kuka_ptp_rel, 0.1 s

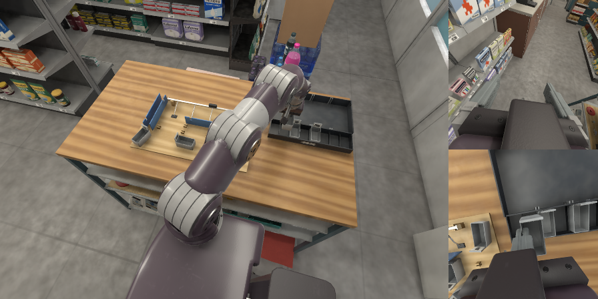R joints 112 67 5 61 11 35 -31, -136 -737 974, 2 -25 -97, -100 -1 -1, 2. L joints 64 -5 37 133 -60 -52 15, 335 410 1184, 85 18 -50, 21 -98 0, 94. Torso joints 850. Base. Head -75 58. Camera -45 -69 1711, 14 -51 -85, -97 -26 0

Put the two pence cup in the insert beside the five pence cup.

R: PTP_REL {A1 0.02, A2 -0.11, A3 0.12, A4 0.18, A5 0.10, A6 -0.36, A7 0.02}
R: GRIP(0.0)
L: PTP_REL {A1 0.07, A2 0.06, A3 -0.02, A4 -0.05, A5 -0.09, A6 -0.01, A7 0.04}
